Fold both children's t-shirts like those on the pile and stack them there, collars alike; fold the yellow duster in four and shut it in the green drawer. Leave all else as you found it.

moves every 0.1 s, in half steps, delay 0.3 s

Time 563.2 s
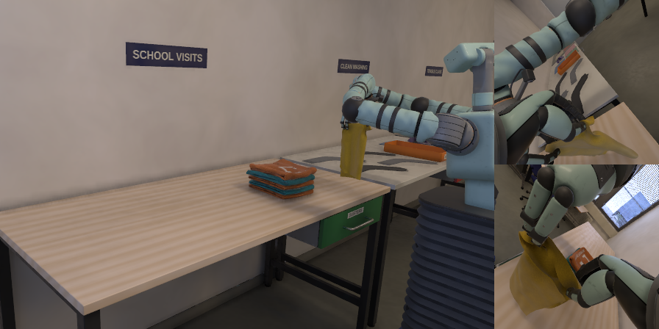C513 R619563730500600500433500426002t513533603i518547604m503548604e701536731 L636556713500600501451501413000t513464602i518453604m503453604e600532627

hold
hold
hold
hold
hold
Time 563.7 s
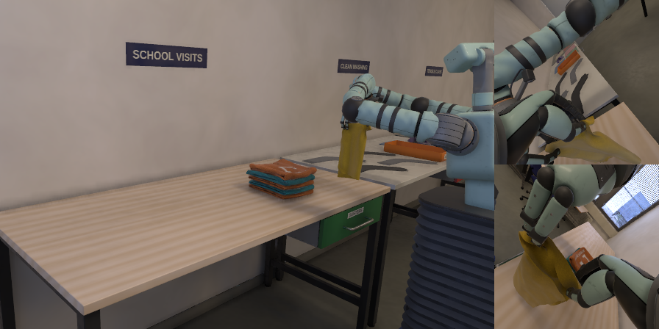C513 R619563730500600500433500426002t513533603i518547604m503548604e701536731 L637556713500600501451501413000t513464602i518453604m503453604e600532627

hold
hold
hold
hold
hold
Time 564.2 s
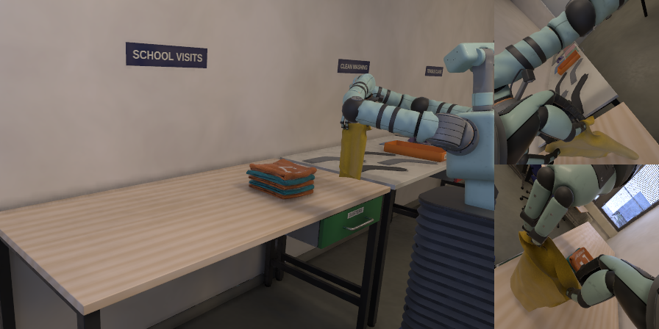C513 R619563730500600500433500426002t513533603i518547604m503548604e701536731 L637556713500600501451501413000t513464602i518453604m503453604e600532627

hold
hold
hold
hold
hold
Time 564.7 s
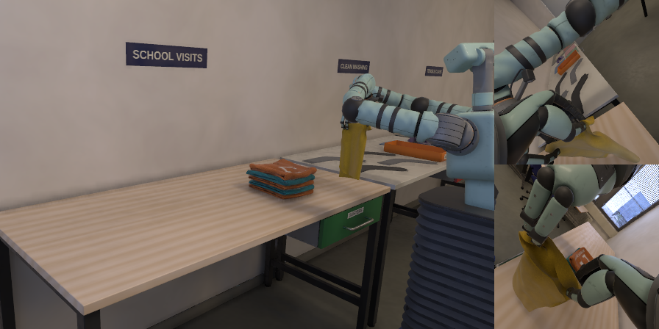C513 R619563730500600500433500426002t513533603i518547604m503548604e701536731 L637556713500600501451501413000t513464602i518453604m503453604e600532627

hold
hold
hold
R504498500 L504498500
R516500510 L520500516500496500500
R528502521 L535502533500494500500
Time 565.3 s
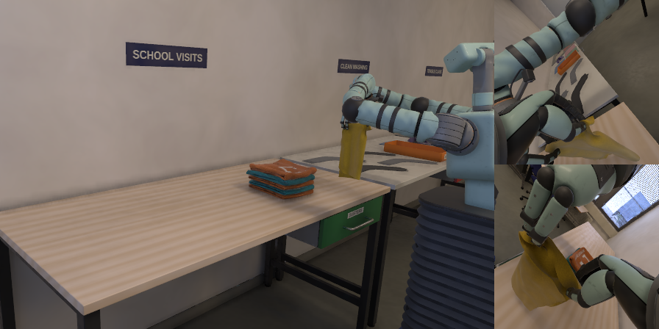C513 R619563730500600500433500426002t513533603i518547604m503548604e701536731 L637556713500600501451501413000t513464602i518453604m503453604e600532627

R533504527 L541504541500496502500
R535506529 L541506541500496502500
R533506527500498500500 L541504539500494500500
R532504525e518500510 L539504539500494500500
R530504525500498500500 L539504537502494500500
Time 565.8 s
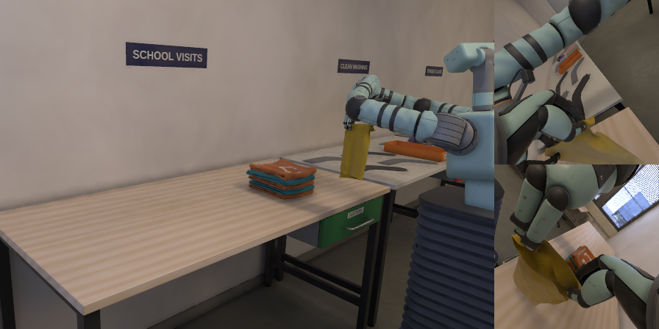C513 R625565737500600500433500426002t513533603i518547604m503548604e706538735 L645558721500600500454500411000t513464602i518453604m503453604e606531636

R530504523 L537504535502494500500
R524502516 L527504527
R514500510 L518500516502498500500
R510502506 L512500510502498500500
R510502504 L512502508
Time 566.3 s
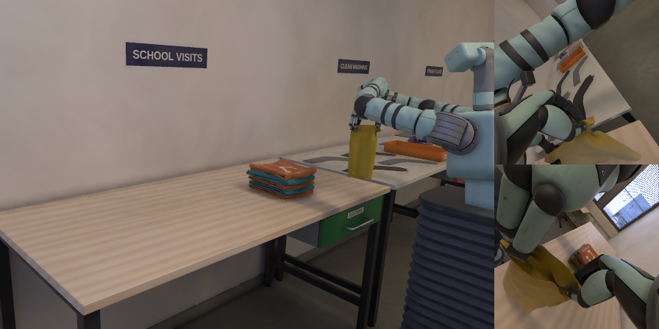C513 R632567743499600500434500425002t513533603i518547604m503548604e712538738 L654560731500600499458499409000t513464602i518453604m503453604e614531644

R510500504500498500500 L512500508500498500500
R510498504 L512500508
R506498502
R502498498 L502498498
R500498494
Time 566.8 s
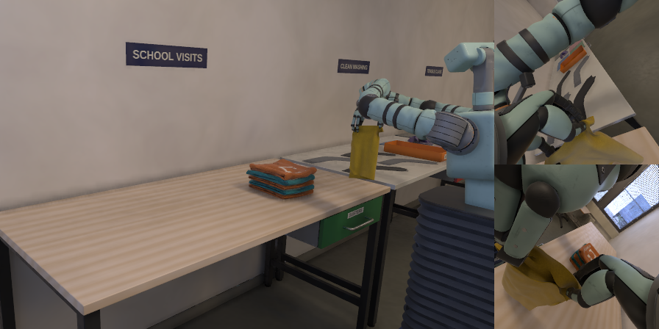C513 R635568746500600500435500424002t513533603i518547604m503548604e714539739 L658561736500600499460499408000t513464602i518453604m503453604e620531649

R500498494
hold
R502498498 L502498496
hold
R500500494 L500502496
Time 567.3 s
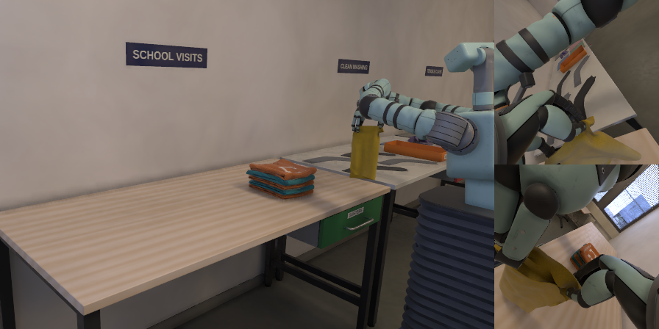C513 R635568746500600500435500424002t513533603i518547604m503548604e714540739 L658561736500600499460499408000t513464602i518453604m503453604e620531649

R494510490 L494514488
R488518486 L486526480
R484518480 L479524474
R480514476502502500500 L475516469500502500500
R478512476 L473512467
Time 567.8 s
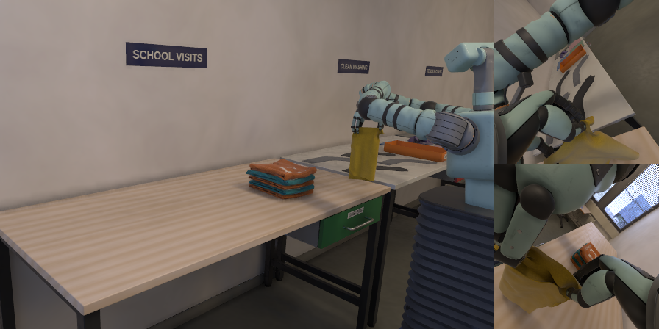C513 R635571746500600500435500424002t513533603i518547604m503548604e714540739 L657564735500600499460499408000t513464602i518453604m503453604e619532648

R480512476500502500500 L473510467500504500500
R480512476500504500500 L473510469
R480512476 L473512469500504500500
R478514476 L473514467500504500500
R477518474 L473518467498504500500
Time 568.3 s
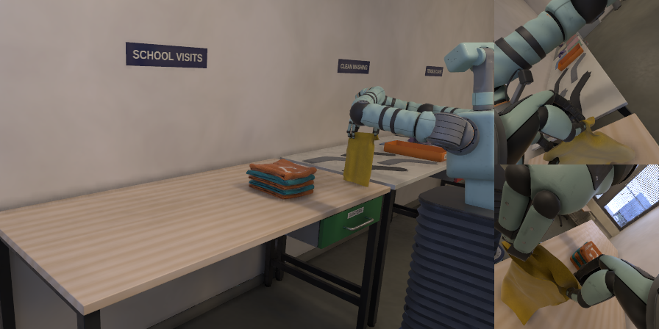C513 R628576740500600500433500426002t513533603i518547604m503548604e710544737 L649570726500600500458500409000t513464602i518453604m503453604e609537640

R477520472 L473518469498506500500
R477518474 L473516469500506500500
R477518474 L475518467500506500500
R477520472 L475518467
R475528471 L471526467500502500500
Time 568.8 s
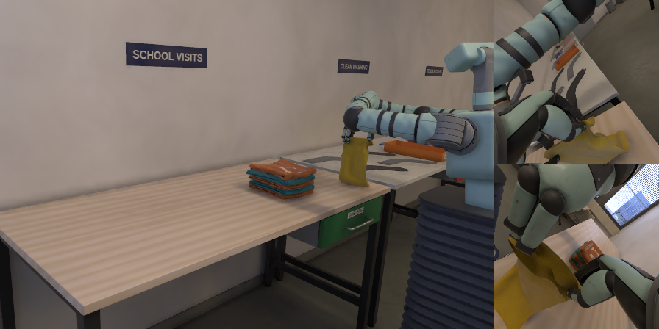C513 R621582733500600500433500426002t513533603i518547604m503548604e705547734 L641575718500600500453500412000t513464602i518453604m503453604e602542631

R473534469 L469534465
R473536467 L467536463
R475536467 L469536463498500500500
R481534474 L475536467
R484532480e478510478 L480534476
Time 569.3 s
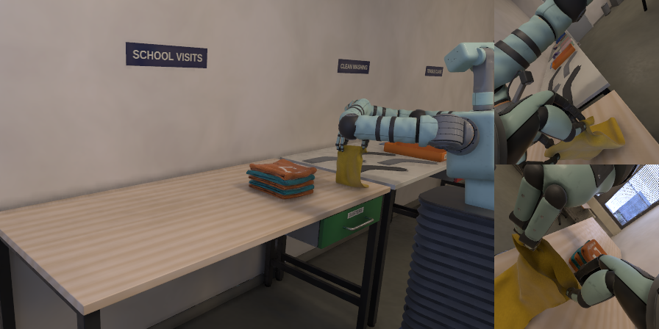C513 R613591725500600500433500426002t513533603i518547604m503548604e698551728 L632584709500600500451500413000t513464602i518453604m503453604e596549621

R484532480 L482532480
R486528482 L482528482
R494516488 L490516488
hold
L504498498
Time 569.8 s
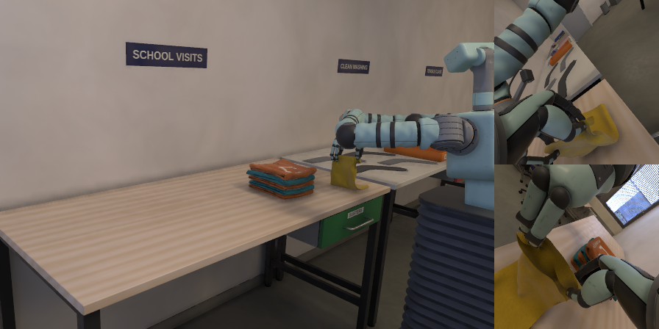C513 R607601720500600500433500426002t513533603i518547604m503548604e692555722 L626594702500600500451500413000t513464602i518453604m503453604e593555613

hold
R504496498
hold
R500502496 L498502496
R496510492 L494510492
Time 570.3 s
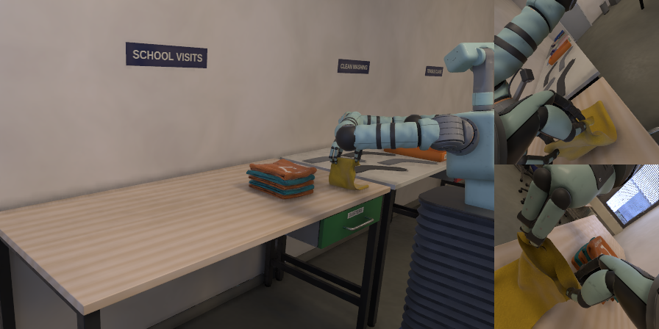C513 R607602719500600500433500426002t513533603i518547604m503548604e692555722 L626595702500600500451500413000t513464602i518453604m503453604e593555612

R494516490 L492516490
R494520488 L492516488
R500520492502500498500 L498518494504502498500
R508516500506500494500 L508520504510502494500
R514514508510500492500 L514522510512500492500
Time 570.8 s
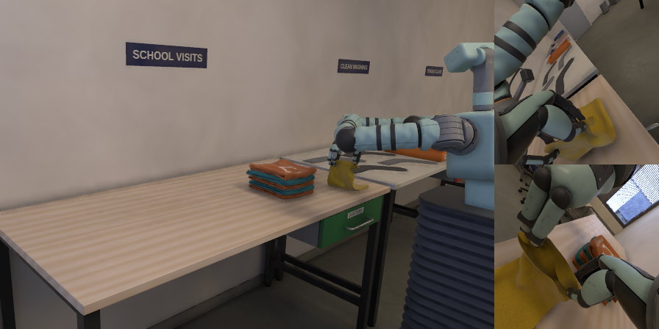C513 R605606717500600500433500426002t513533603i518547604m503548604e689557718 L623598700500600500451500413000t513464602i518453604m503453604e593558610

R516514510512500490500 L516522512514500494500
R518516510514500488500 L518522514516500492500
R520514512516500486500 L524524516518500490500e512538496
R522514514516500484500 L526526519520500488500
R522514514516500484500 L526526521520500488500
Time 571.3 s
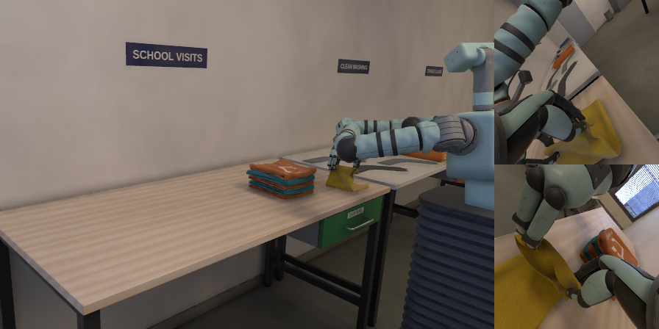C513 R607611720507599508433511426002t513533603i518547604m503548604e688557717 L626605702506599510451511414000t513464602i518453604m503453604e594565608

R524514516518500486500 L528526521520498490500
R524512514516500486500 L526522521518498490500
R524510514514500486500 L526518521516500490500
R522508512514500486500 L526518521518500490500
R520506512514500490500m500497499 L524516518516500492500
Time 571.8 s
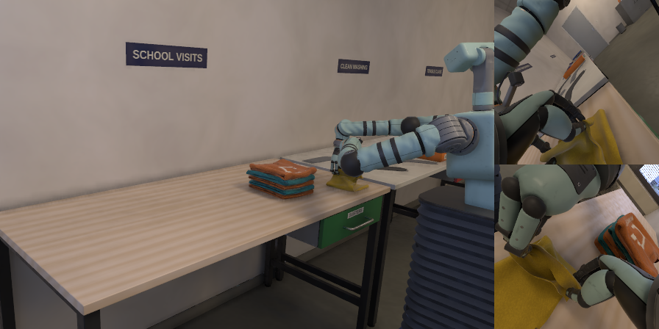C513 R613616725522594525437533430002t513533603i518547604m503548604e686556714 L633613709517594529454534418000t513464602i518453604m503453604e600579607

R518504510510500494500 L522510516510500496500
R520502510506500494500 L520506516506500498500
R520502510504500494500 L520506516506500496500
R516500508t501512496 L516504510
L508500504
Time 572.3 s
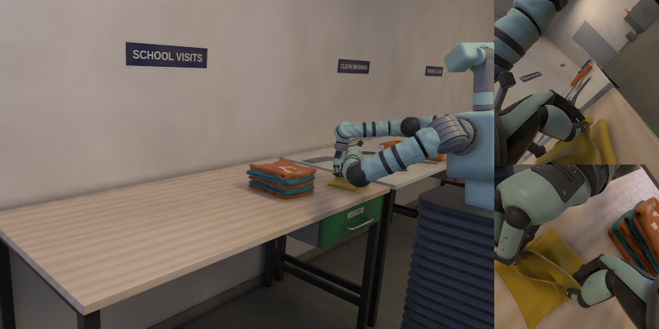C513 R617619729530589534440545434002t513533603i518546604m503548604e686557713 L639617715522589540456545423000t513464602i518453604m503453604e605587608

hold
R504498496i499492497m500496499
Rt501512495
hold
Ri499491497
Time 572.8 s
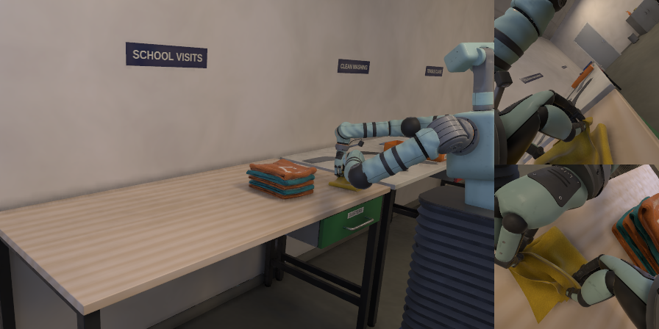C513 R619619731532588535441547435001t513533603i518547604m503548604e686557714 L641618717524588541457548423000t513464602i518453604m503453604e607589610

hold
R506494496t501513495 L504496500
hold
hold
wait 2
R508498502m501496499 L504498498
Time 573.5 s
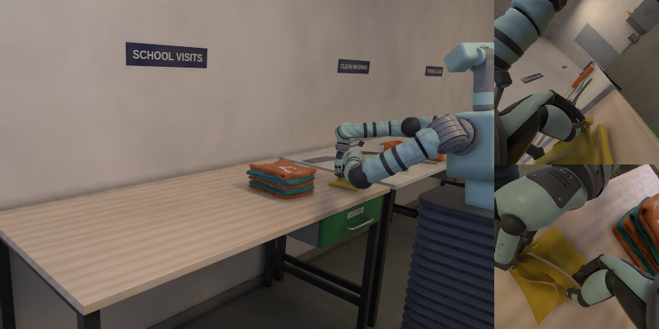C513 R619619731532588535441547435001t513533604i518546604m503547604e687557715 L641618717524588541457548423000t513464602i518453604m503454604e607589611

R512500506502500500500 L504500500
R514500508 L506500500502500500500
R514500508i499491497m500496498 L506500500
R510504504498500502500 L504504500498498502500
R508506502496500504500 L502506500
R506508500496500504500t501515494 L502506498496500502500
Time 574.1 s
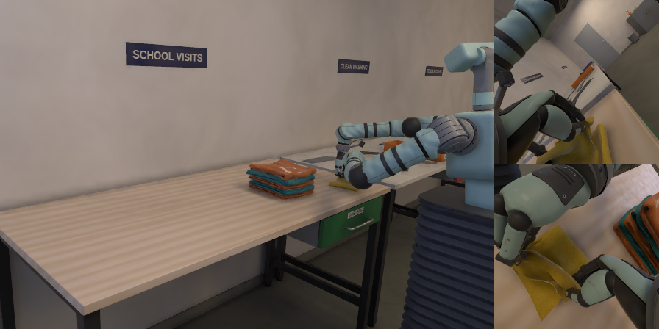C513 R621620732532588536441548435001t513532604i518546604m504547605e689557717 L642619717524588542457548424000t513464602i518453604m503453604e608590611

R506508498496500504500 L504506498496500502500
R506508498494500504500 L502506498496500502500
R506506500494500506500 L502504498496500504500
R506504500490500510500 L502502498494500504500
R506502500484500516500 L500502498492500504500
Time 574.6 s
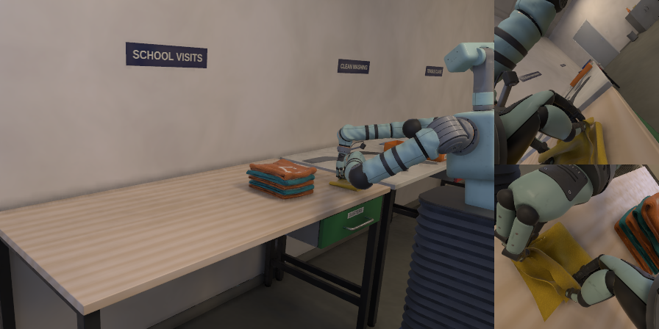C513 R622623733529590532440544433001t513532604i518545605m503547604e690560719 L642621718522589539457545422000t513464602i518453604m503453604e608589611

R504502500482500518500e520510520 L500502500492500506500
R504502500482500518500 L502500500492500506500
R504502500482500516500 L502500498492500506500
R506502498482500516500 L502500498492500504500
R506502498482500518500 L502502498492500504500
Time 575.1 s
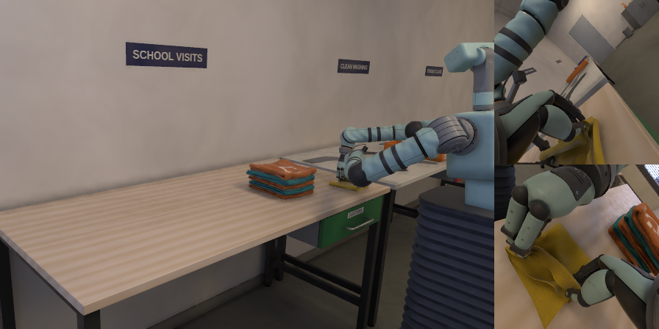C513 R622625733518596520435527428001t513532604i518546605m503547604e696563724 L642623717518592533455538419000t513464602i518453604m503453604e607587614

R504502498484500516500 L502502498492500506500
R504500498490500510500
hold
hold
hold
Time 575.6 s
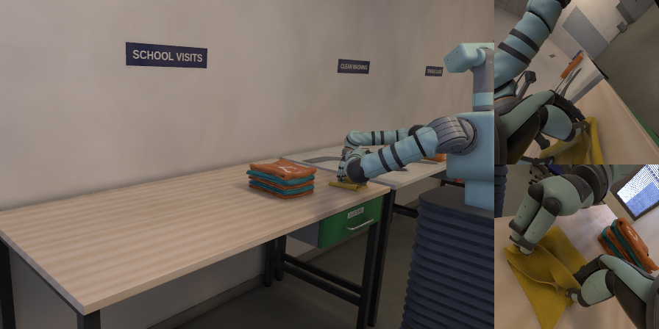C513 R622627733503600504433505426001t513533604i518546605m503547604e701568727 L641624717514595526453530417000t513464602i518453604m503453604e606585616

R502496498
hold
R502500498496500504500
R502502498492500508500t501514495
R504502500494500506500t501509497i499494498m500498499
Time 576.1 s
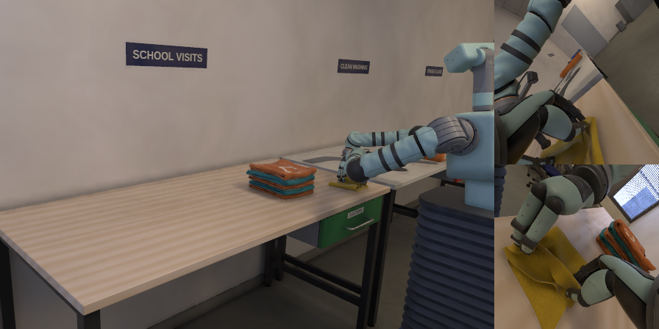C513 R622627733503600503433504426001t513533604i518546605m503547604e701568726 L641624717514595526453530417000t513464602i518453604m503453604e606585616

R506500500496500504500t500501499i499501499m500502500
Rt500495501i499505500m500505501
R506498500m500503501
R506498502t500491501i500508501m500507501
R506498502i500506501m500505501
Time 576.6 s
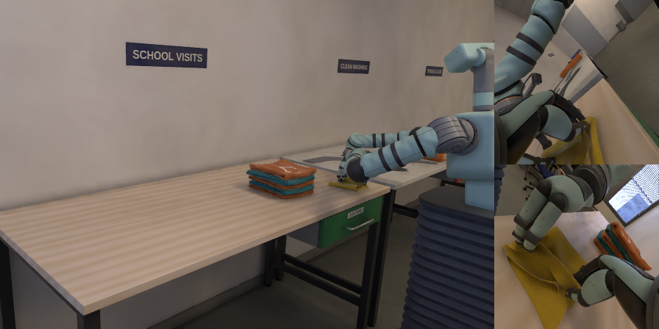C513 R622627733498600498433498426002t513533604i518547605m503548605e702569726 L641624717514595526453530417000t513464602i518453604m503453604e606585616

R506498500t499490500i500508500m500509500
R506498500m500506501
R506498500t500491500i500508500m500509501
R506498500t500493500i500507500m500508501
R506498500t500493500i501507500m500509501
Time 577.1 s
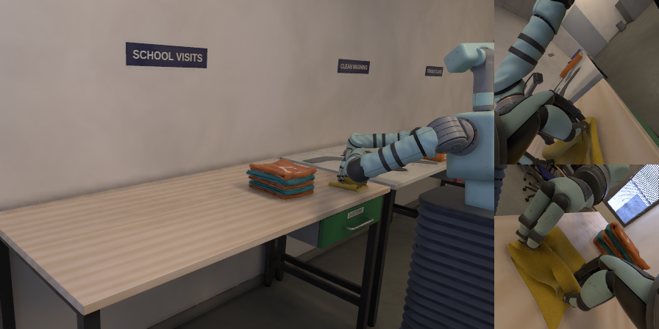C513 R622627734498600498433497426020t513522604i517556605m503555605e703569727 L641624717514595526453530417000t513464602i518453604m503453604e606585616

R506498500i501506499m500509500
R506498500t501500500i500501500
R506498500t501500500m500507500
R506498500t500501500
R506498500t500502500i500501500m500506500
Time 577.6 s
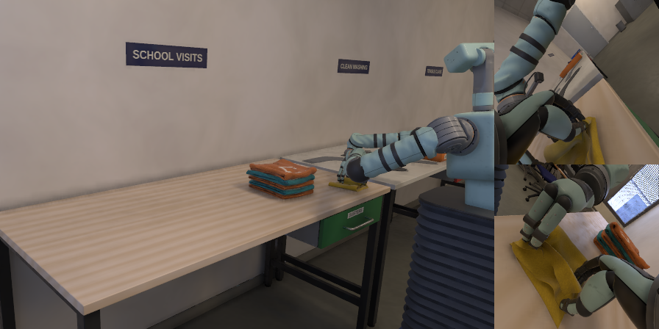C513 R623627735498600498433497426038t512514604i518565605m504564605e703570728 L641624717514595526453530417000t513464602i518453604m503454604e606585616

R506498500t500501500i500501500m500502500
R506498500t500499500m500499501
Rt500498500m500497501
Rm500496501
Rt500498500
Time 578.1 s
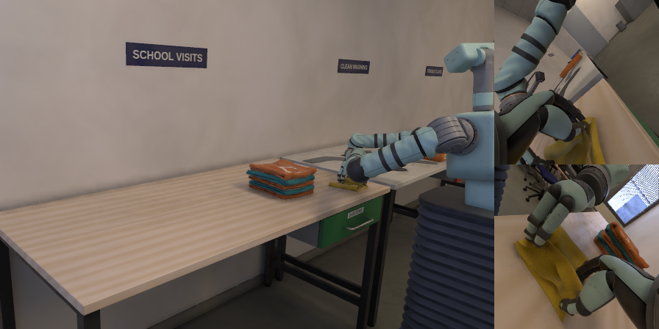C513 R624628736498600498433497426040t513515604i518566605m503570604e704570728 L641624717514595526453530417000t513464602i518453604m503453604e606585616

Rm500497500
Rm500497500
hold
R504496498 L502496500t501495498i499505498m500500499
Lt500504501i500498500m500496501
R502494500 L502496498498502500500t500511502i500494501m500493501
R502492500 L502494498i500495501m500495501
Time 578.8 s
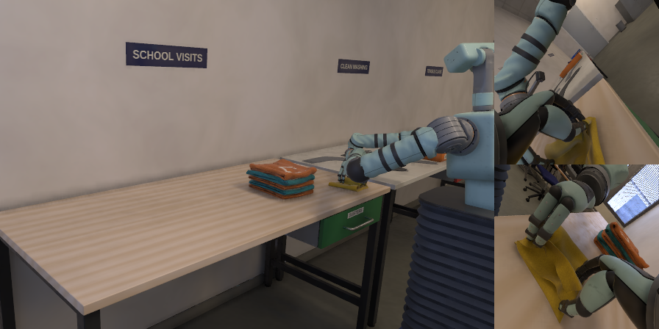C513 R624627736498600498433497426041t513512604i518566605m503566605e704570728 L641624717514595526453530417000t513464602i518453604m503454604e606585616

R504490498 L502492500t500513502i500491501m500492501
R504486496m500501500 L502490498
R502484496 L502490498t500505500
R502484496 L502488498t500501500i500499500m500499500
R500474494m500501500 L500476496t500503500i500498500m500498500
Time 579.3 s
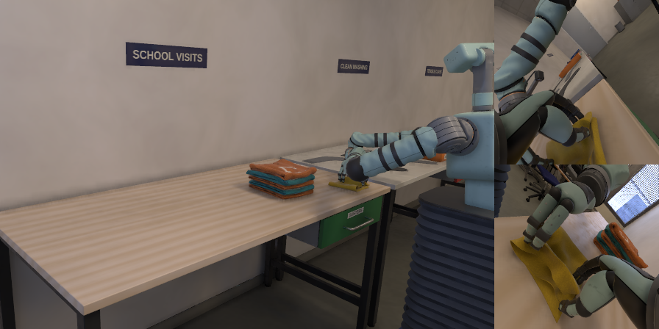C513 R625626736498600498433497426040t513512604i518566605m504565605e705569729 L641623717514596525453529417021t513477605i518444606m503444605e606584617

R500462494 L500462494
R500456494 L502458494t500502500
R498458490 L500458490500498498500t500501500i500498500m500498500
R496468482 L493460470504492498500t500503500i500496500m500496500
R495480472500502498500 L485462448506488498500
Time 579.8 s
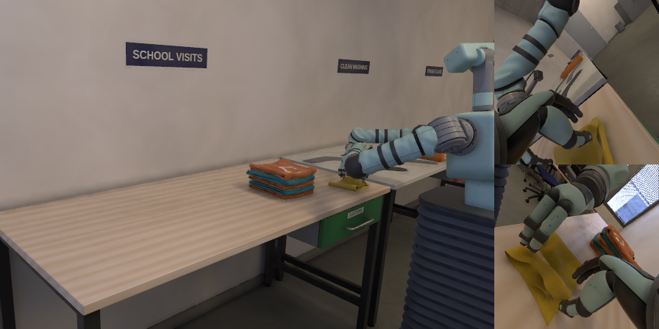C513 R624620736498600498433498426041t513512604i518566605m503566605e706567731 L641617717514596525453529417027t513481605i518441606m503441606e605581617

R495486466 L481464436506486496500
R495486466e496490498 L479466434508486496500
R495486466500502500500 L481466436508486496500
R493486468 L483466438506484498500
R495488468500502498500 L483466438506484498500
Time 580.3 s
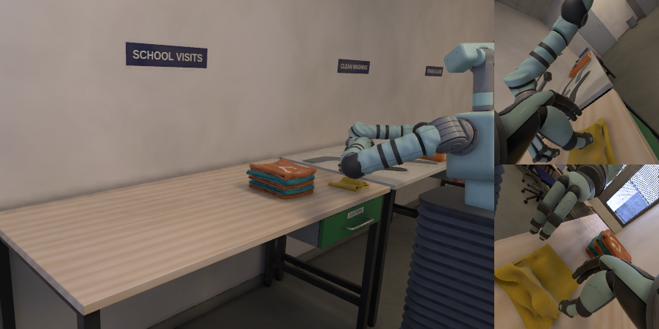C513 R622613729499600499432498426041t513512604i518566605m503566605e707563732 L637606704513594533463535414034t513483605i518437606m503437606e598578601

R495488468 L481466438506486496500
R495488468502500500500 L481466438506486496500
R495488470 L483468442506486498500
R498490482500502500500 L491480464504492498500
R500494494
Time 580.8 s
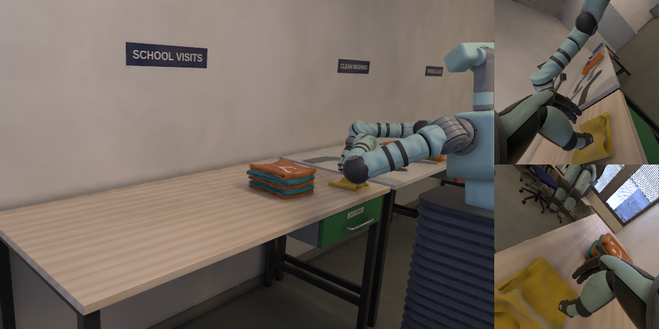C513 R620611720500600500431500427041t513512604i518566605m503566605e706562732 L631597686510591540477542412034t513483605i518437606m503437606e596576580

R502498500500500500500
hold
hold
hold
R502496500
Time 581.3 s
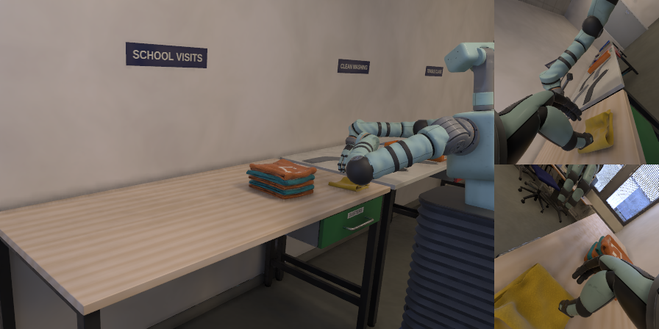C513 R619610717500600500431500428041t513512604i518566605m503566605e706561732 L630595682510590542481543412034t513483605i518437606m503437606e596575575

hold
hold
hold
R496518488502498498500t500499500i500501500m500501500
R492538476504496498500
R491546474504496498500
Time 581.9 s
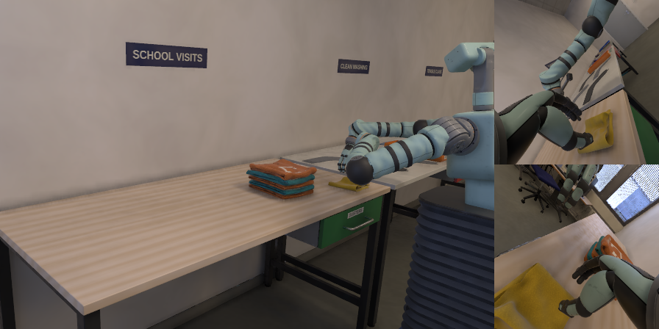C513 R619610718500600500431500428041t513512604i518566605m503566605e706561732 L630595682510590542481543412034t513483605i518437606m503437606e596575575

R490544476504496496500
R496534484
R500524492
R502520496
R504518498
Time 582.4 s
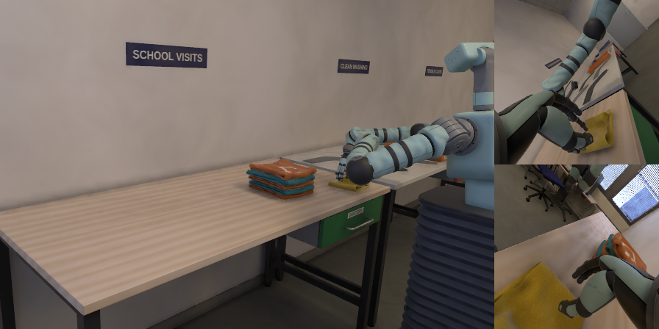C513 R616620713503600503433504426042t513512604i518567605m503567605e701566727 L630595682510590542481543412034t513483605i518437606m503437606e596575575

R504514498
R502508500
R502506500
R504504498t500502500i500498500m500498500
R504502500t500505500i500497500
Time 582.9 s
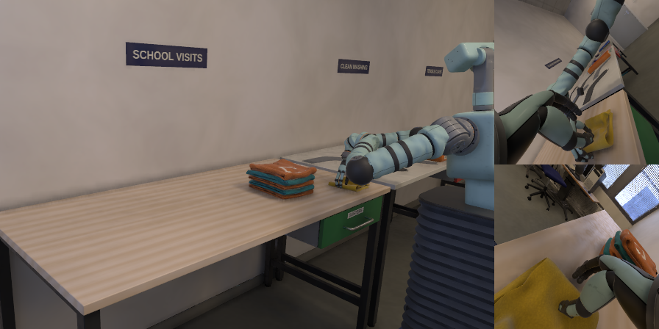C513 R616626711503600503433504426042t513512604i518567605m503567605e700569725 L630595682510590542481543412034t513483605i518437606m503437606e596575575

R506498502t500502500i500498500m500498500
R506498502t500503500i500499500
R506498502t501507499i500495499m500497499
R506498502t501512498i500492499m500495499
R506498504t501512498i500492499
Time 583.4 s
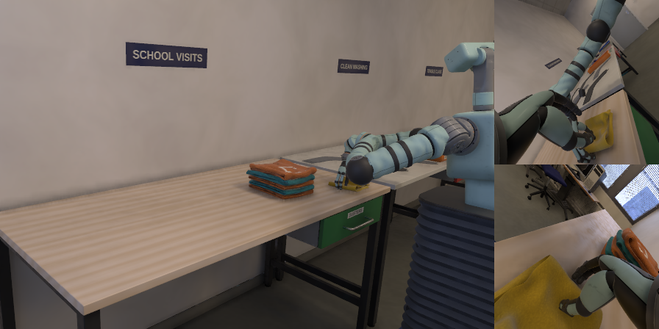C513 R617628712503600503433505426038t512514604i518565605m503565605e700570724 L630595682510590542481543412034t513483605i518437606m503437606e596575575

R506496504t501513497i500492499m500495499
R506496502t501511498i500493499m500495500
R506498502t501509498i500493499m500494499
R506498502t500506499i500495499m500495500
R506496502i500496499m500496499
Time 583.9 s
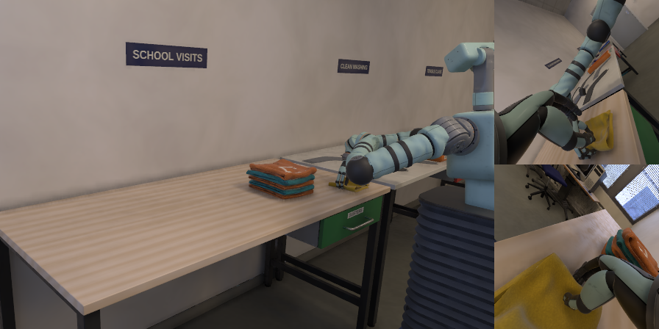C513 R617628713503600503433505426016t513528602i518555604m504559604e701570725 L630595682510590542481543412034t513483605i518437606m503437606e596575575

Rt500500501i500498500m500497500
Rt500497502i500500501m500499501
Rt499496502i500501501
Rt499496502
Rm500499500
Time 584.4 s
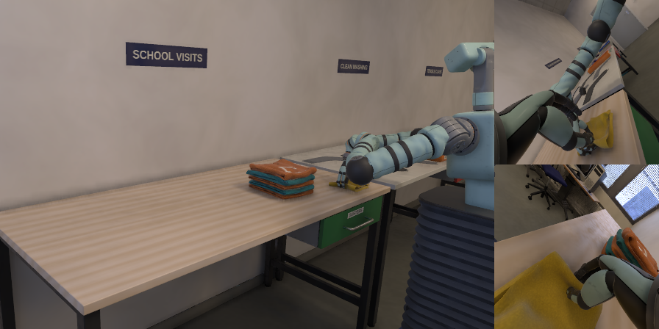C513 R618628713503600503433505426005t514534601i518550603m504553604e702570725 L630595682510590542481543412034t513483605i518437606m503437606e596575575

Rt499497501i500501501
Rt500497501
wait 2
Rt500499500i500498499m500499500
Rt500505499i500495499m500497500
Rt501511496i499492497m500496499
Rt501512495i499492497m500495498
Rt501510496i499493498
Rm500497499
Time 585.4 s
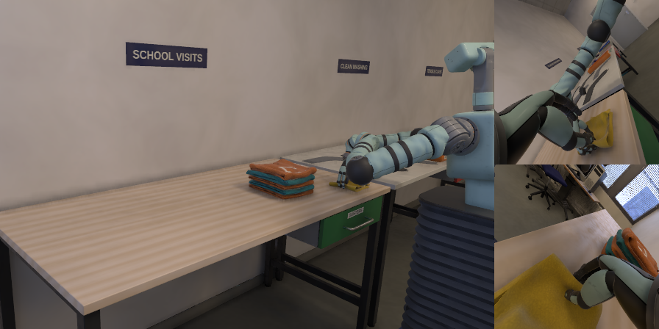C513 R618628713503600503433505426006t513531603i518549604m504551605e702570725 L630595682510590542481543412034t513483605i518437606m503437606e596575575

hold
Rt501510497
Ri500493497m500497499
R504496500t501511496
Ri500492497m500496499
R504496500
R504494500
R504488500
R506482500
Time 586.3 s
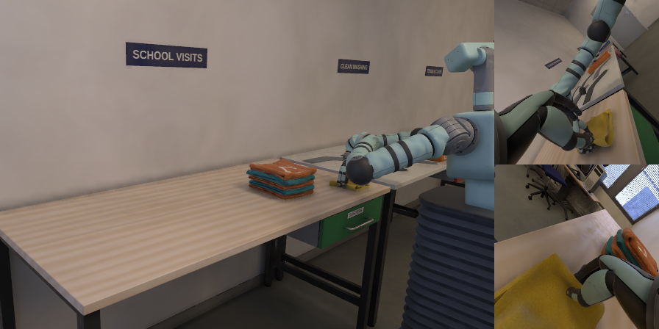C513 R618628713503600503433505426001t513534603i517548604m503548604e702570726 L630595682510590542481543412034t513483605i518437606m503437606e596575575

R506480502
R506480502
R506480502
R506480502
R506476502e502484508
